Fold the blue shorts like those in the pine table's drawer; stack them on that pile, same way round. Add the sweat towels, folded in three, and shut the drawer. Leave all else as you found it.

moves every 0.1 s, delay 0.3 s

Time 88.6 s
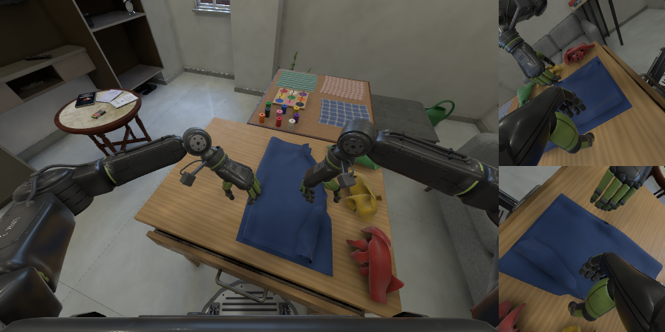C550 R552622318541588478418547533055t515512624i521582625m504582625r488582622l472584609e616568283 L491623323506599489404509525044t515483624i521424625m504424625r487423621l472421609e402580297 E500550

R485501483 L475496504494504497500e494497497
R486503485 L475496504494504497500e494496497
R487506486 L473495505494505497500
R488508487 L472496504494505497500
R490511488 L472497504494505498500
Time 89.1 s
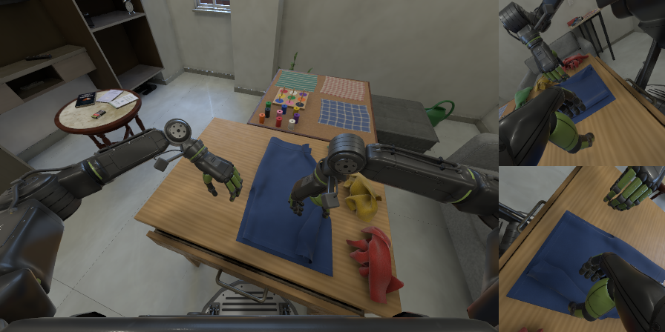C550 R543623307539589477419545536055t515512624i521582625m504582625r488582622l472584609e614571285 L478621325511597478407518532044t515483624i521424625m504424625r487423621l472421609e398579294 E500550

R490513488 L471497504493505498500
R492514490 L473497505494505498500
R494512492 L476498504495505498500
R496509494 L482498502496504498500
R497506496 L488498501497502499500
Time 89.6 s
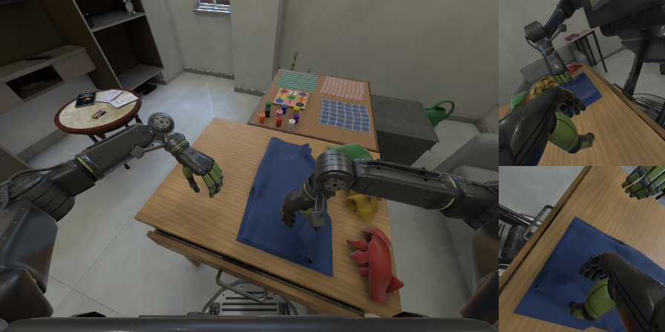C550 R537629301539589477419545536055t515512624i521582625m504582625r488582622l472584609e611576287 L463619328514593465411527538044t515483624i521424625m504424625r487423621l472421609e397579294 E500550

R499503497 L494499500
hold
hold
hold
hold
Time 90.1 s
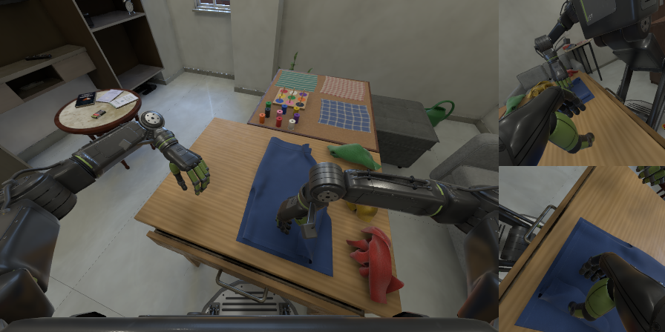C550 R535633299539589477419545536055t515512624i521582625m504582625r488582622l472584609e610578286 L456619329514590460414531540044t515483624i521424625m504424625r487423621l472421609e398579294 E500550

hold
R501499500 L501499500
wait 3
R501500499
R502502498
R502503498
R502502498
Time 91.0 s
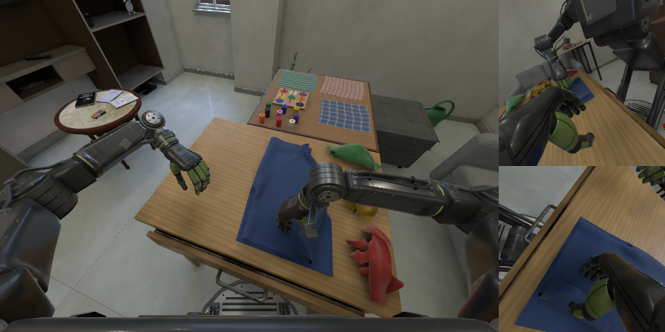C550 R535633299539589477419545536055t515512624i521582625m504582625r488582622l472584609e611578286 L456619329514591460414531540044t515483624i521424625m504424625r487423621l472421609e398579294 E500550

R502502498
R502503498
R502503498
R503502498
R502501499
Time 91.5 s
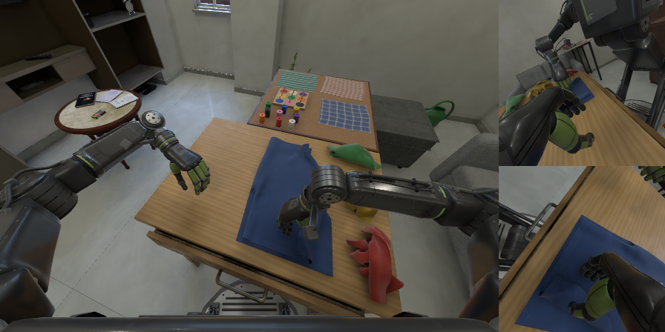C550 R536635299539589477419545536055t515512624i521582625m504582625r488582622l472584609e611578285 L456619329514591460414531540044t515483624i521424625m504424625r487423621l472421609e398579294 E500550

R501500499
hold
hold
R503499498
R505499497
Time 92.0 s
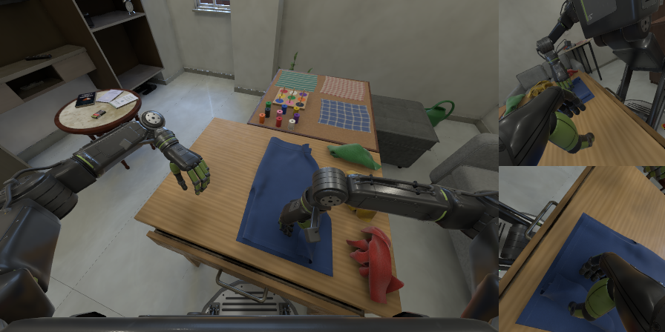C550 R537636298539589477418545536055t515512624i521582625m504582625r488582622l472584609e612578284 L456619329514591460414531540044t515483624i521424625m504424625r487423621l472421609e398579294 E500550

R508499495501500500500
R510499494
R511499493
R511499493
R511500493
R511500493
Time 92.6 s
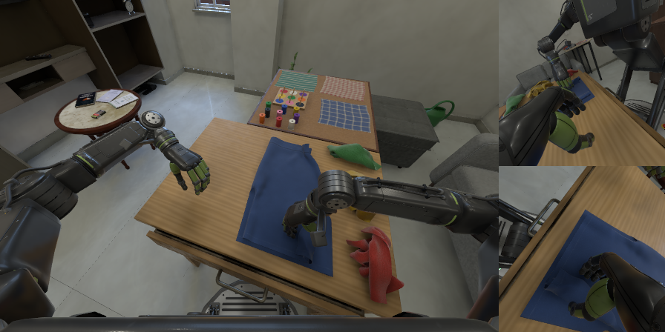C550 R541636296539589477419545536055t515512624i521582625m504582625r488582622l472584609e616577280 L456619329514591460414531540044t515483624i521424625m504424625r487423621l472421609e398579295 E500550

R510499493
R511499494
R511499493
R511499493
R511499493500500499500
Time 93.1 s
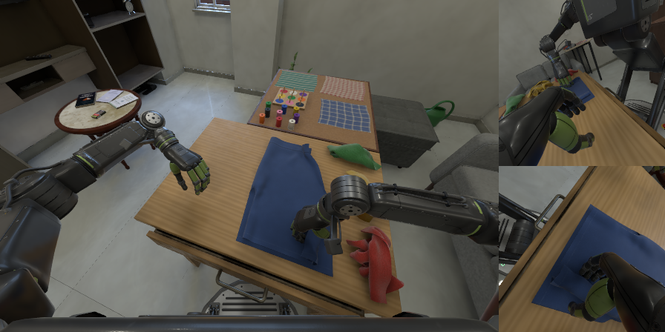C550 R547636293539589477419545536055t515512624i521582625m504582625r488582622l472584609e621574274 L456619329514590460414531540044t515483624i521424625m504424625r487423621l472421609e398579295 E500550

R511499493
R511500492499500499500
R512499491499501499500
R513499491499501498500
R513499492499501497500
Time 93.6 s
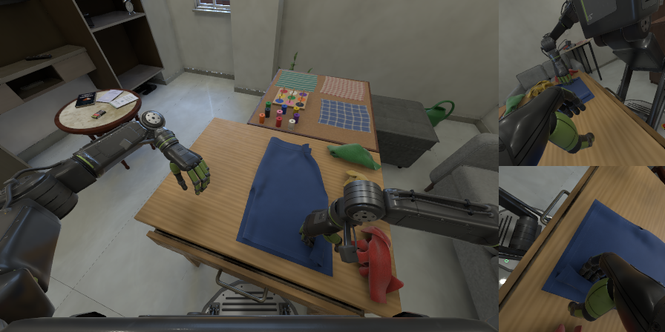C550 R553636289540589477419546536055t515512624i521582625m504582625r488582622l472584609e625571268 L456619329514590460414531540044t515483624i521424625m504424625r487423621l472421609e398579295 E500550

R512499492499501497500
R511498493499502498500 L500499499
R509498493499502498500
R508499494
R506499496
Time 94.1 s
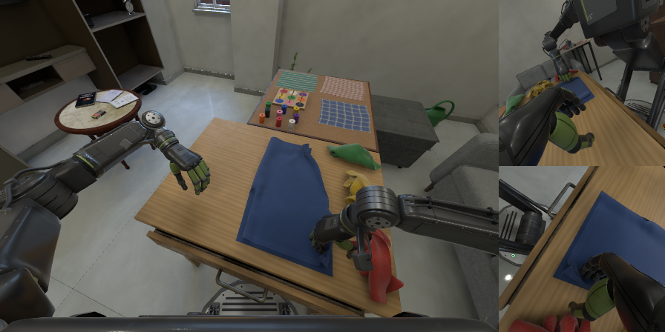C550 R560635286543587475421550537055t515512624i521582625m504582625r488582622l472584609e628568262 L456619329514590460414531540044t515483624i521424625m504424625r487423621l472421609e398579295 E500550

R504497497500500499500
R503495498
R503493498
R502490498
R502487498
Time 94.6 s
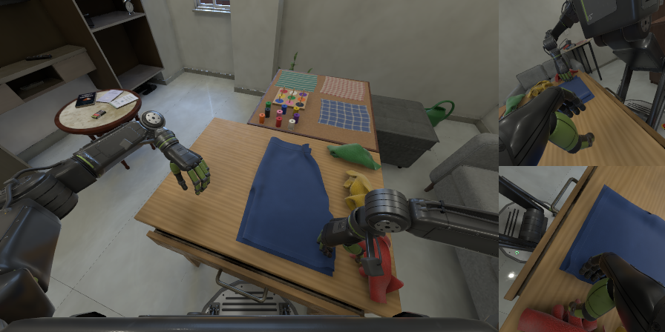C550 R563635283544586473423552538055t515512624i521582625m504582625r488582622l472584609e629566259 L456619329514591460414531540044t515483624i521424625m504424625r487423621l472421609e398579295 E500550

R502485499
R501484499
R500485499
R501487500
R501490500499500500500
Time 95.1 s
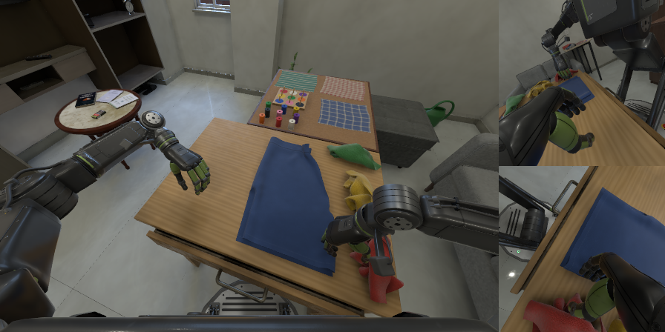C550 R565629283544586474423551538055t515512624i521582625m504582625r488582622l472584609e630563257 L456619329514591460414531540044t515483624i521424625m504424625r487423621l472421609e398579295 E500550

R500492500
hold
hold
hold
hold
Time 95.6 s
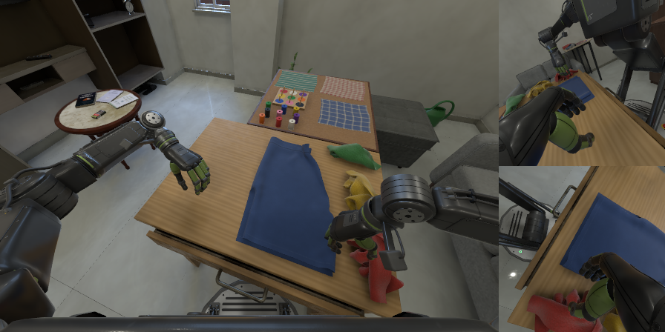C550 R565623284544586473423552537055t515512624i521582625m504582625r488582622l472584609e630562257 L456619329514591460414531540044t515483624i521424625m504424625r487423621l472421609e398579295 E500550

R498497504501501500500
R496494511502501501500
R494492521502502502500
R493491528502503502500e496499517
R492491530503503502500e495499518
R492491530503503502500
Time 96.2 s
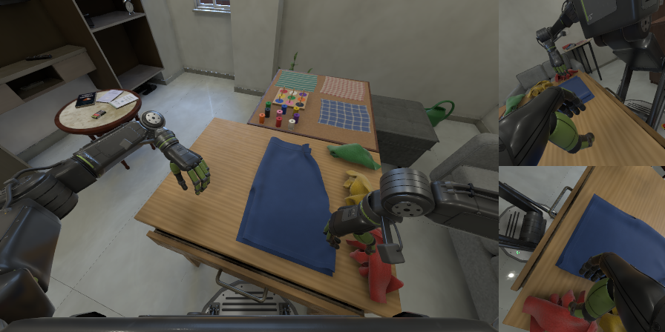C550 R563621289542587474423550540055t515512624i521582625m504582625r488582622l472584609e629563260 L456619329514591460414531540044t515483624i521424625m504424625r487423621l472421609e398579295 E500550

R493492530503503502500
R493493530503503502500
R493495530503503502500
R493495530503503502500
R494496530503503502500
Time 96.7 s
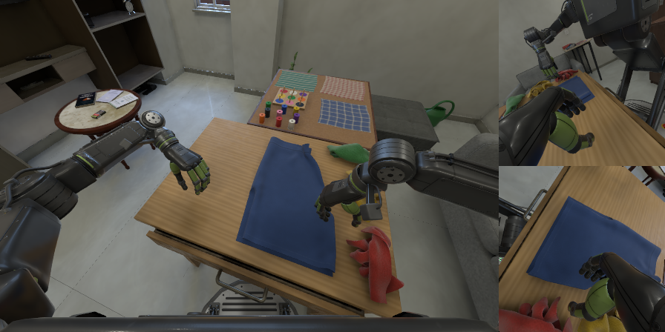C550 R559618305538589475424545546055t515512624i521582625m504582625r488582622l472584609e626563270 L456619329514591460414531540044t515483624i521424625m504424625r487423621l472421609e398579295 E500550

R494497530503503502500
R493498531503504501500
R493499531503504501500
R492500532503503501500
R491500532503503501500
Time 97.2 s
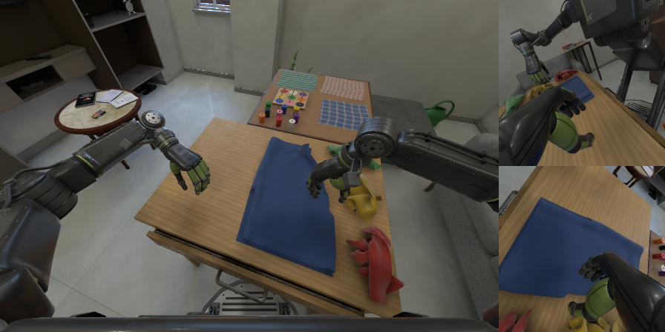C550 R555617324533592477426540554055t515512624i521582625m504582625r488582622l472584609e620565279 L456619329514591460414531540044t515483624i521424625m504424625r487423621l472421609e398579294 E500550

R491500532503504501500
R491501533504504501500
R491503533504504501500e483501518
R491503533504504501500e482500518
R491504533504504501500
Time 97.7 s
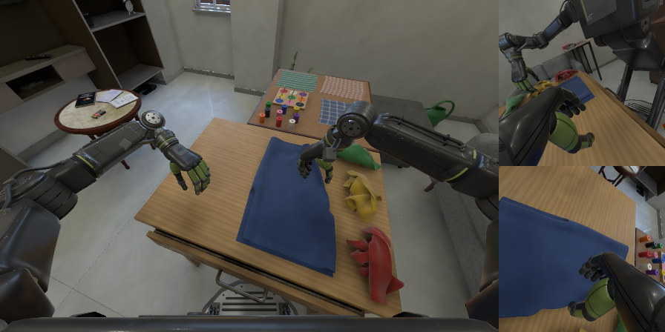C550 R551618342530593480429536561055t515512624i521582625m504582625r488582622l472584609e612568288 L456619329514591460414531540044t515483624i521424625m504424625r487423621l472421609e398579294 E500550

R492505532503504501500
R493505531503504500500
R494505531503503500500
R496506530503503500500
R499506529503503500500
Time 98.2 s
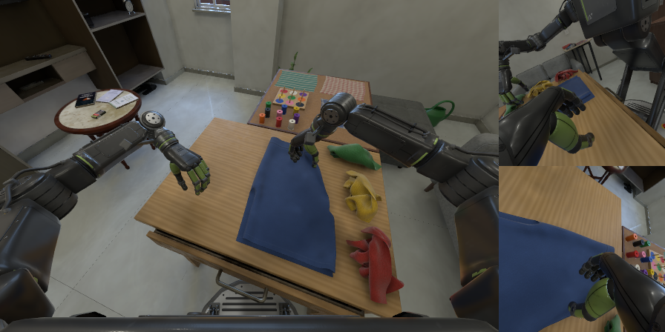C550 R546621361527594482434532568055t515512624i521582625m504582625r488582622l472584609e602569297 L456619329514591460414531540044t515483624i521424625m504424625r487423621l472421609e398579294 E500550

R501507527
R502508526502501501500
R505510524
R507512522
R507515520
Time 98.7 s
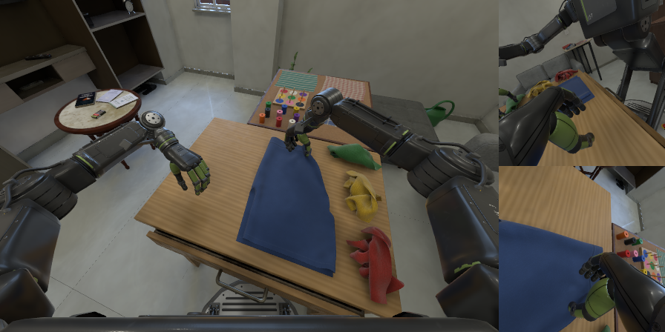C550 R546625375526595484436530571055t515512624i521582625m504582625r488582622l472584609e592570304 L456619329514591460414531540044t515483624i521424625m504424625r487423621l472421609e398579294 E500550

R506516516
R504514511
R503509507
R502504503
hold
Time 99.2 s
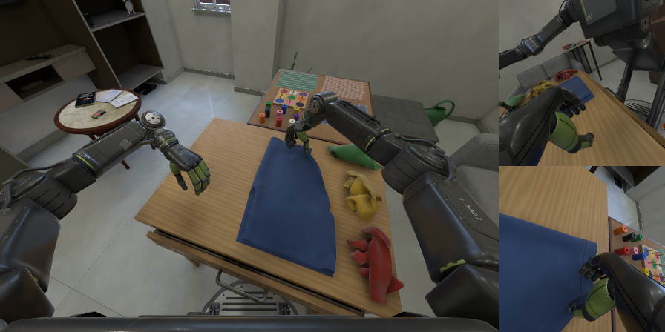C550 R549633385526595484436529571055t515512624i521582625m504582625r488582622l472584609e582573307 L456619329514591460414531540044t515483624i521424625m504424625r487423621l472421609e398579294 E500550

hold
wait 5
R503500498
R505502498
R508504498
R509505498499500501500
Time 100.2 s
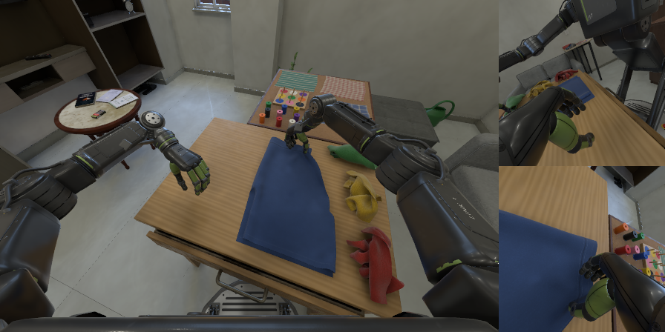C550 R550635386526595485436529571055t515512624i521582625m504582625r488582622l472584609e581573308 L456619329514590460414531540044t515483624i521424625m504424625r487423621l472421609e398579294 E500550

R510503498
R510500497500500500500
R512499496
R513499495
R513499494e510498497
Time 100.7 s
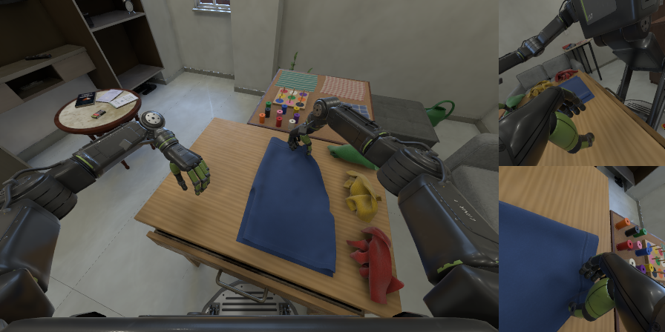C550 R555637385526595484436529571055t515512624i521582625m504582625r488582622l472584609e583574306 L456619329514590460414531540044t515483624i521424625m504424625r487423621l472421609e398579294 E500550

R513499494
R513499495
R513499495
R512499495
R512499495
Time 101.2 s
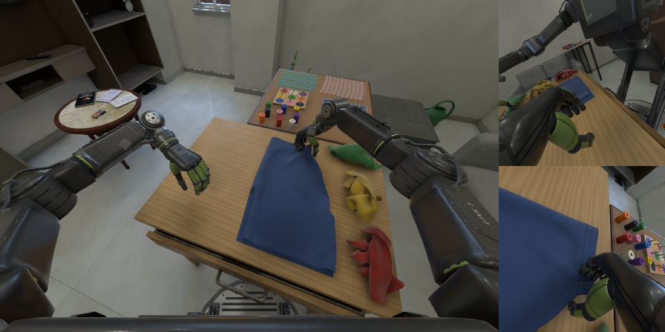C550 R562637383526595484436529571055t515512624i521582625m504582625r488582622l472584609e589573304 L456619329514590460414531540044t515483624i521424625m504424625r487423621l472421609e398578294 E500550

R511499495
R510499495
R508499496
R507499496
R506497496
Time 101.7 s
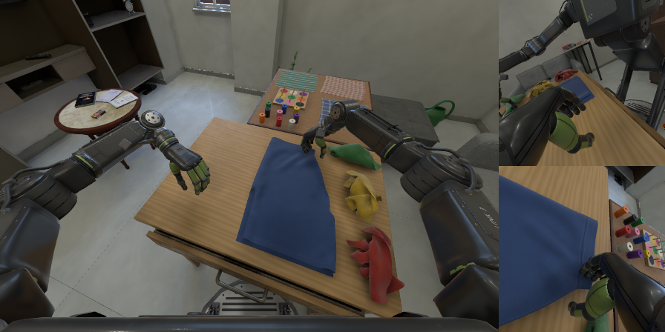C550 R568637381526595484436529571055t515512624i521582625m504582625r488582622l472584609e593574302 L456619329514591460414531540044t515483624i521424625m504424625r487423621l472421609e398578294 E500550

R505495495
R504492495
R504490495
R504488494
R503488493
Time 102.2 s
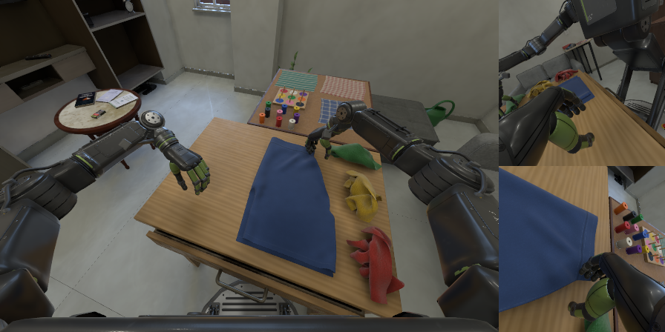C550 R571636379526595484436529571055t515512624i521582625m504582625r488582622l472584609e596573300 L456619329514590460414531540044t515483624i521424625m504424625r487423621l472421609e398578294 E500550

R502486493
R501485493
R501486494
R501488495
R499490496
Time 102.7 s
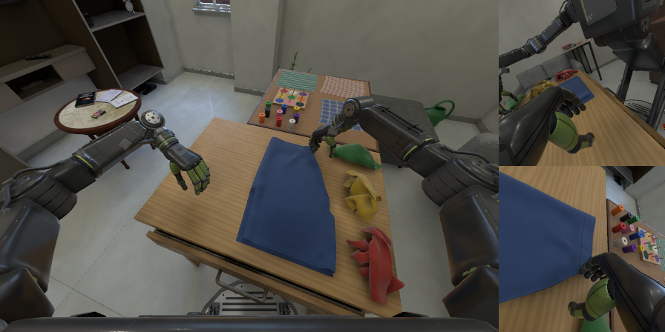C550 R572630377526595484436529571055t515512624i521582625m504582625r488582622l472584609e601571297 L456619329514590460414531540044t515483624i521424625m504424625r487423621l472421609e398578294 E500550

R499492497
hold
R500498498
hold
hold
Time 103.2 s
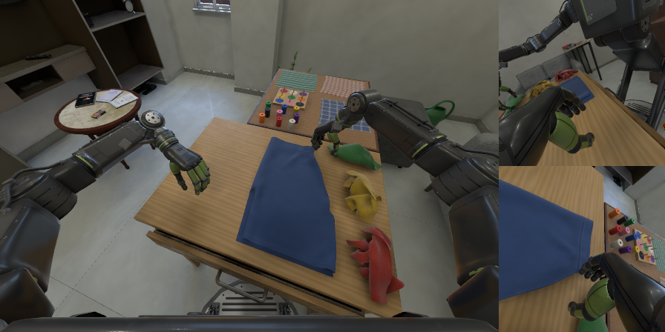C550 R572625375526595484436529571055t515512624i521582625m504582625r488582622l472584609e603570297 L456619329514591460414531540044t515483624i521424625m504424625r487423621l472421609e398578294 E500550

R500497498500501500500t500494500i500505500m500506500r500506500l500505500 L500498500500497501500t500495500i500505500m500505500r500505500l500505500
R500494498501502501500t500492500i500507500m500508500r500508500l501504500 L499497501501493501500e493495496
R499490497501502502500m500506500 L499496502502488501500t500495500r500505500l500505500
R497489497501503503500 L499496503503484501500t500493499i500504499m500502499
R496488497501504503500 L499496504503483501500t500499500i500501500m500501500
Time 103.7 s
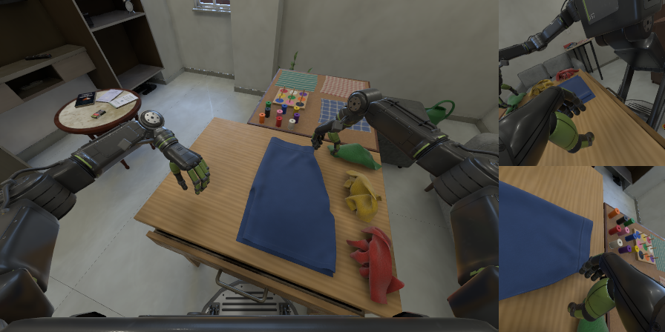C550 R572624375525595484437529572065t515507624i521587625m504587625r488587622l473589609e603569296 L456618329515591461412530536037t515480624i521427625m504427625r487427621l472424609e396578293 E500550

R495489497502504502500 L499496504502483502500t500495499i500504499m500502499
R494489497502504502500 L499496504502483502500t500502501i500499501m500500501
R494490498501504503500e503495498 L499497503502483502500
R493490498501504503500 L500498503502483501500
R492490498501505503500 L500498503502483501500t500501500
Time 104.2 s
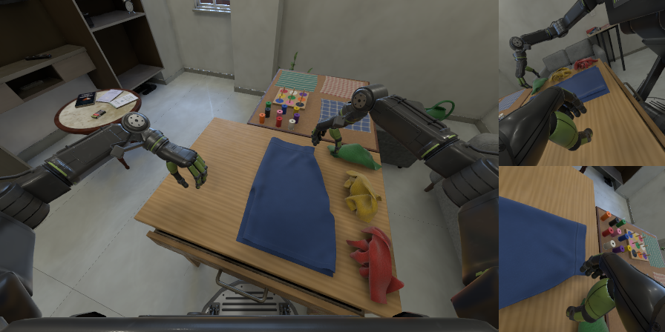C550 R570619374520597485441524577070t515504624i521589625m504589625r488590622l473589609e606568294 L456617332523593471404526509029t515474624i521431625m504430625r487429621l472427609e388576285 E500550

R492490498502505503500 L500497502502483502500
R492491498502505503500 L500498502501483502500
R491492498501505503500 L500498502501483502500
R490492498501505503500 L500499501501483502500e489491487
R490493499502505503500 L500499501501483502500
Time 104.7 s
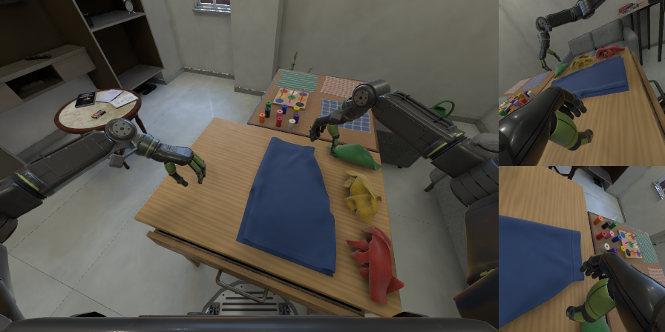C550 R565614373512598486447518583070t515504624i521589625m504589625r488590622l473589609e607567294 L456616335527594482406523475033t515477624i521429626m504429626r487429621l472427609e381574277 E500550

R490493499502505503500 L501499501502483502500
R489494498501505503500 L501499501502483502500
R488494498501506503500 L501499500501483502500
R487494499502506503500 L501499500500483502500
R485494500502506503500 L501501500500483502500
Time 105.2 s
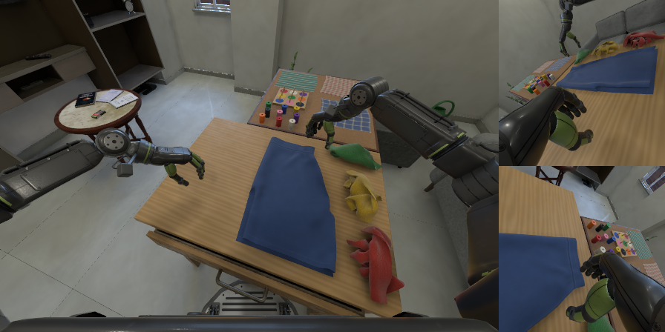C550 R560611373506599488454514588070t515504624i521589625m504589625r488590622l473589609e607567293 L456616336528596492416520450033t515477624i521429626m504429626r487429621l472427609e375570270 E500550

R483495501502507504500 L501501500500483502500
R481495501502507504500 L502501500500483502500
R480495501502507503500 L502501500500483502500
R479495501502507503500 L501503500500483502500
R478496502502507503500 L501503500500483502500
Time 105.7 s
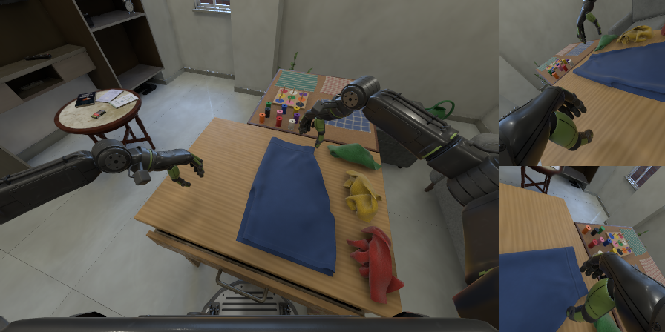C550 R551608374498600491464508593070t515504624i521589625m504589625r488590622l473589609e606567295 L457617337525597501435517426033t515477624i521429626m504429626r487429621l472427609e373567267 E500550

R476496502501507504500e490498508 L502503500500483502500
R475496502501508504500e488499509 L502503500499483502500
R475496503502508504500 L501504500499483502500
R476498502502507503500 L501504500500485502500
R479498502502506503500 L501503500500487502500
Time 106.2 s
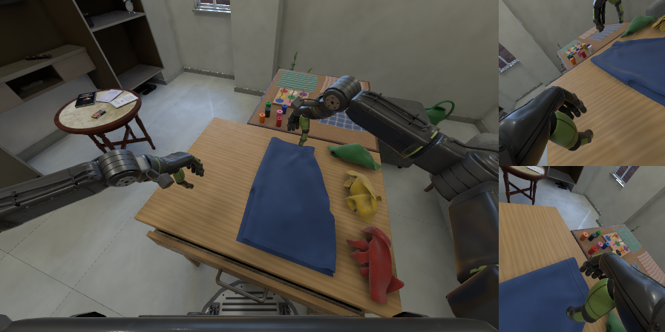C550 R538607376491599494477504597070t515504624i521589625m504589625r488590622l473589609e600568299 L457619338521598507461515409033t515477624i521429626m504429626r487429621l472427609e375571268 E500550

R484498501501505502500 L501501499500490501500
R490498500501504501500 L501501499500493501500
R495499500 L501500499500496501500
R499499499
hold
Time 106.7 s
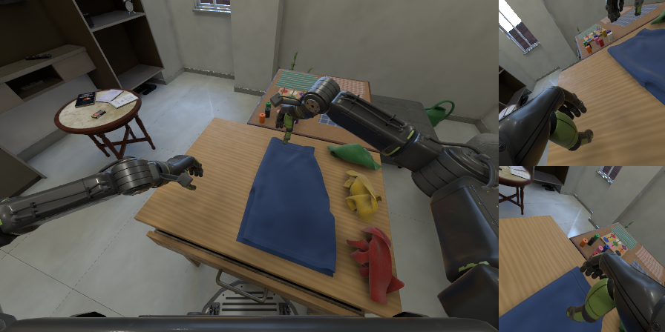C550 R528606377486599498488500599070t515504624i521589625m504589625r488590622l473589609e594569303 L457621338517598511482514403033t515477624i521429626m504429626r487429621l472427609e377575270 E500550

hold
hold
B494500497
B484499491
B473499484
B462498478
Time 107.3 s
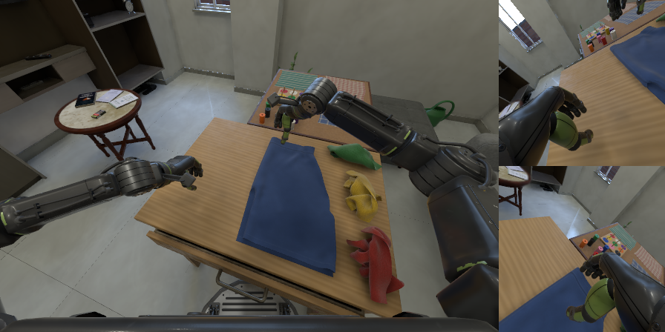C550 R527606376487599498488501599070t515504624i521589625m504589625r488590622l473589609e594569303 L457621338516598511483513402033t515477624i521429626m504429626r487429621l472427609e377575270 E500550

B453498472
L500499498500500500500 B445498468
L500499500 B439499465
B436499463
B434499461
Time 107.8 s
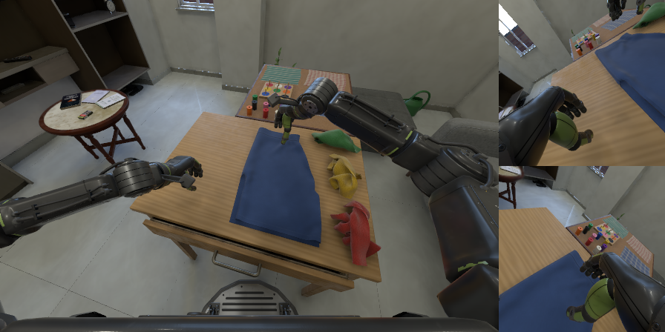C550 R527606376486599498488500599070t515504624i521589625m504589625r488590622l473589609e594569302 L457621338516598511483514402033t515477624i521429626m504429626r487429621l472427609e377575270 E500550

B433498461
B435498462
B440498465
B445499468
B453499473
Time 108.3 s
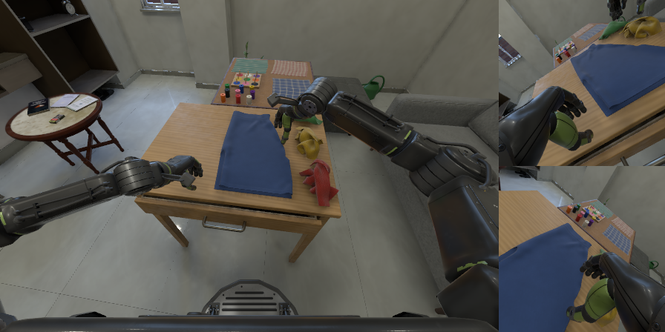C550 R527606377486599498488500599070t515504624i521589625m504589625r488590622l473589609e594569303 L457621339516598511483514402033t515477624i521429626m504429626r487429621l472427609e377575271 E500550

R499500501 B462499478
B473498484
B484499490
hold
L500501502
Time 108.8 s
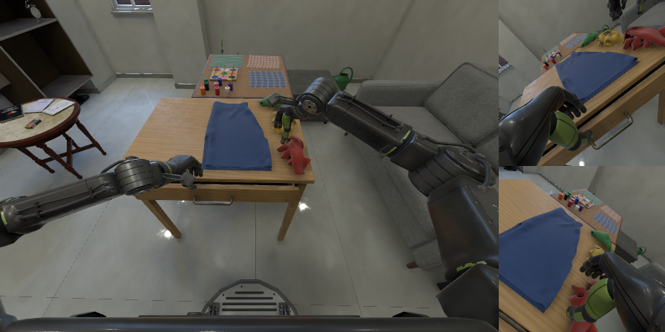C550 R527606378486599499488500599070t515504624i521589625m504589625r488590622l473589609e594570306 L457621339516598511483514402033t515477624i521429626m504429626r487429621l472427609e377576273 E500550

hold
hold
hold
L501503496503498499500
R501499499 L501510495505496498500
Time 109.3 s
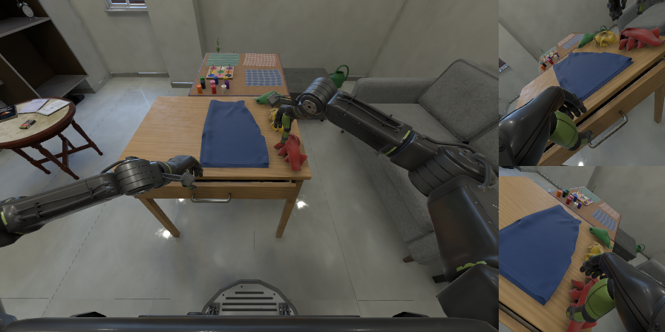C550 R527606377487599498488500599070t515504624i521589625m504589625r488590622l473589609e594569302 L457621338517598511483513402033t515477624i521429626m504429626r487429621l472427609e378575270 E500550

L501517493507495497500
L502522493510494497500
L502524493511494497500
L503524493512495496500
L502525495512496496500
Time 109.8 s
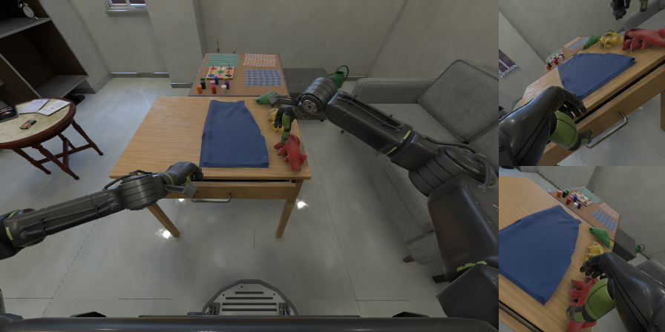C550 R527606377487599498488500599070t515504624i521589625m504589625r488590622l473589609e594569303 L458629337519595524492526404033t515477624i521429626m504429626r487429621l472427609e378581266 E500550

L502525496512498497500
L502525497512499497500
L501526498513499497500e509520486
L501527500513500498500
L502526500513501498500
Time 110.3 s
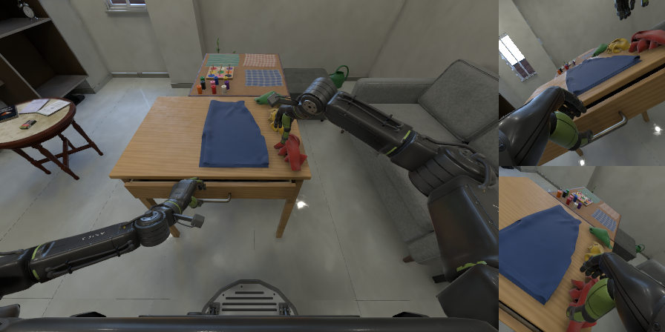C550 R527606377486599498488500599070t515504624i521589625m504589625r488590622l473589609e594569303 L458643336524586545500547412033t515477624i521429626m504429626r487429621l472427609e380593257 E500550

L501524501512502498500
L501521501510502499500
L501515502508501500500
L501510501506501500500
L500505500
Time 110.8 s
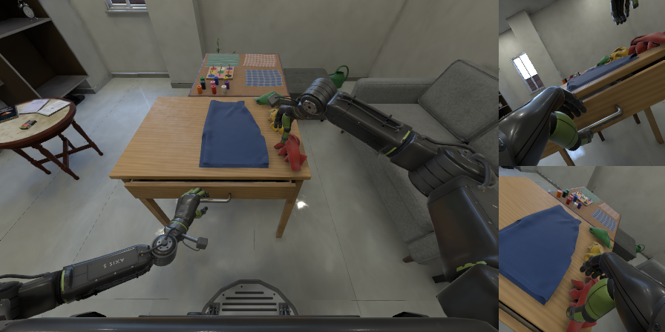C550 R527606377486599498488500599070t515504624i521589625m504589625r488590622l473589609e594570303 L459655337527575560500563422033t515477624i521429626m504429626r487429621l472427609e387604251 E500550

hold
hold
hold
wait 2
L500498500
hold
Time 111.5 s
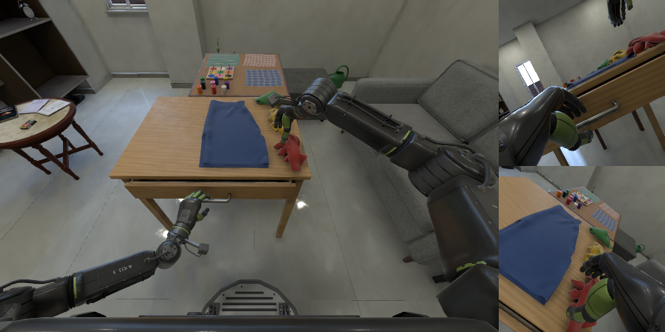C550 R527606377486599498488500599070t515504624i521589625m504589625r488590622l473589609e594570303 L459658337528572564499567426033t515477624i521429626m504429626r487429621l472427609e389606250 E500550

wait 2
L501500501
L501501502
L502501503
L502502504
L502503504
L502502503
L502502503
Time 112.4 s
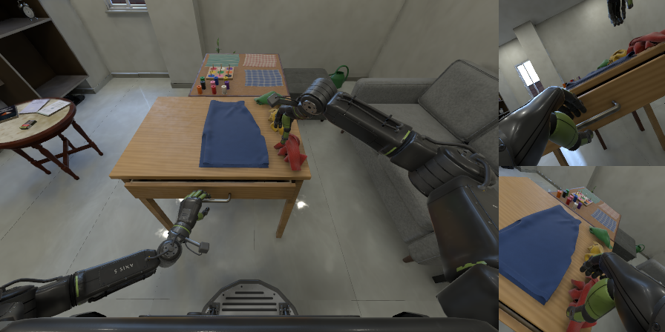C550 R527606377486599498488500599070t515504624i521589625m504589625r488590622l473589609e594570303 L459659339528572564499567426033t515477624i521429626m504429626r487429621l472427609e390607251 E500550

L502502503
L502502504
L502502504
L502503504
L503502503501500499500
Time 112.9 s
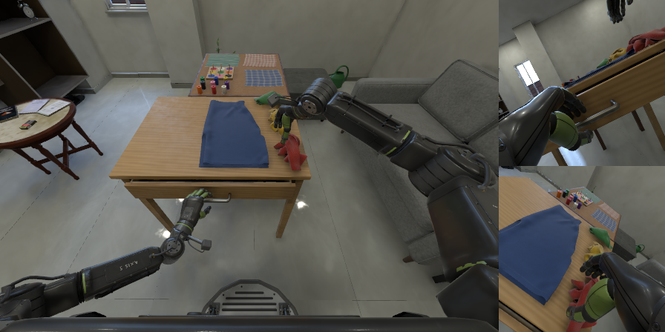C550 R527606377486599498488500599070t515504624i521589625m504589625r488590622l473589609e594570303 L460661341528572564499567426033t515477624i521429626m504429626r487429621l472427609e392608252 E500550

L502501503
L501501503
L501501502
Lm500499500
Lm500498500
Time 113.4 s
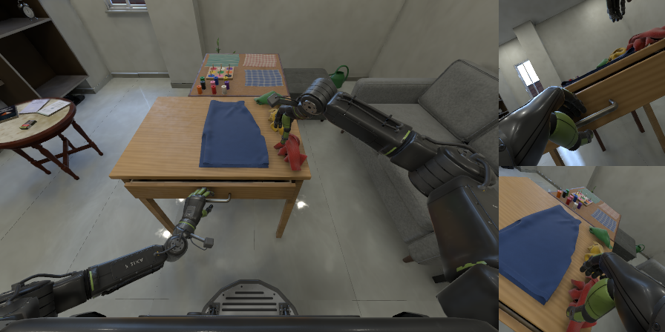C550 R527606377486599498488500599070t515504624i521589625m504589625r488590622l473589609e594570303 L461662343529571564500567426033t515477624i521429626m504430626r487429621l472427609e393610253 E500550

hold
Lt500499500i500503499m499500500r500501500l501501500
Lt500495500i500507499m500504500r500505500l501505500
Li500506500
Lt500495500i500504500m500504500r500505500l500505500
Lt500495500i500504500m500505500r500505500l500505500
Lt500496500i500505500r500505500l500505500
